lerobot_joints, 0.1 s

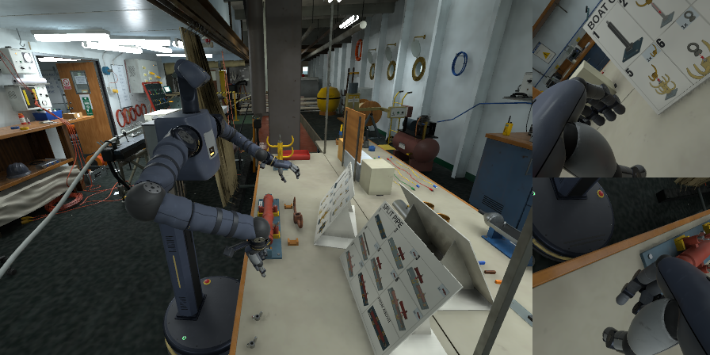R joints 43 80 -74 106 105 -58 -116, 363 -369 81, 29 -5 -96, -53 82 -21, 17, tips 15 25 125, 15 69 125, 7 43 75, -10 40 66, -22 39 60. L joints -1 71 -32 128 -6 -46 67, 471 310 153, 40 9 -91, -91 16 -38, 63, tips 15 -8 124, 20 -86 125, 4 -86 125, -12 -87 121, -27 -88 110. Torso joints 789. Base. Camera 469 -1066 708, -10 92 -37, 100 9 -3
{"right_j1.pos": 42.7, "right_j2.pos": 80.5, "right_j3.pos": -73.8, "right_j4.pos": 105.6, "right_j5.pos": 104.7, "right_j6.pos": -58.4, "right_j7.pos": -115.6, "right_grip.pos": 17, "right_thumb_x.pos": 14.7, "right_thumb_y.pos": 24.5, "right_thumb_z.pos": 124.7, "right_index_x.pos": 15.4, "right_index_y.pos": 69.1, "right_index_z.pos": 125.1, "right_middle_x.pos": 6.5, "right_middle_y.pos": 43.2, "right_middle_z.pos": 74.6, "right_ring_x.pos": -9.9, "right_ring_y.pos": 40.0, "right_ring_z.pos": 66.2, "right_little_x.pos": -21.6, "right_little_y.pos": 39.1, "right_little_z.pos": 59.6, "left_j1.pos": -1.4, "left_j2.pos": 70.8, "left_j3.pos": -32.0, "left_j4.pos": 127.9, "left_j5.pos": -6.0, "left_j6.pos": -45.8, "left_j7.pos": 67.4, "left_grip.pos": 66, "left_thumb_x.pos": 15.3, "left_thumb_y.pos": -7.6, "left_thumb_z.pos": 124.0, "left_index_x.pos": 20.5, "left_index_y.pos": -86.3, "left_index_z.pos": 125.2, "left_middle_x.pos": 4.1, "left_middle_y.pos": -85.8, "left_middle_z.pos": 125.4, "left_ring_x.pos": -12.2, "left_ring_y.pos": -86.8, "left_ring_z.pos": 121.3, "left_little_x.pos": -27.1, "left_little_y.pos": -87.5, "left_little_z.pos": 109.7, "t1.pos": 788.9, "forward.pos": 0.0, "left.pos": 0.0, "turn_left.pos": 0.0}

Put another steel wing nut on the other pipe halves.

{"right_j1.pos": 43.7, "right_j2.pos": 77.6, "right_j3.pos": -72.2, "right_j4.pos": 90.4, "right_j5.pos": 111.0, "right_j6.pos": -70.9, "right_j7.pos": -125.7, "right_grip.pos": 17, "right_thumb_x.pos": 15.2, "right_thumb_y.pos": 24.5, "right_thumb_z.pos": 125.0, "right_index_x.pos": 15.2, "right_index_y.pos": 68.9, "right_index_z.pos": 124.8, "right_middle_x.pos": 6.5, "right_middle_y.pos": 43.2, "right_middle_z.pos": 74.6, "right_ring_x.pos": -9.9, "right_ring_y.pos": 40.0, "right_ring_z.pos": 66.6, "right_little_x.pos": -21.5, "right_little_y.pos": 39.2, "right_little_z.pos": 59.6, "left_j1.pos": -1.3, "left_j2.pos": 70.7, "left_j3.pos": -32.0, "left_j4.pos": 127.9, "left_j5.pos": -6.0, "left_j6.pos": -45.8, "left_j7.pos": 67.3, "left_grip.pos": 67, "left_thumb_x.pos": 14.7, "left_thumb_y.pos": -7.1, "left_thumb_z.pos": 124.1, "left_index_x.pos": 20.5, "left_index_y.pos": -86.1, "left_index_z.pos": 125.2, "left_middle_x.pos": 4.0, "left_middle_y.pos": -85.8, "left_middle_z.pos": 125.6, "left_ring_x.pos": -12.1, "left_ring_y.pos": -87.0, "left_ring_z.pos": 121.5, "left_little_x.pos": -27.5, "left_little_y.pos": -90.8, "left_little_z.pos": 108.4, "t1.pos": 788.9, "forward.pos": 0.0, "left.pos": 0.0, "turn_left.pos": 0.0}
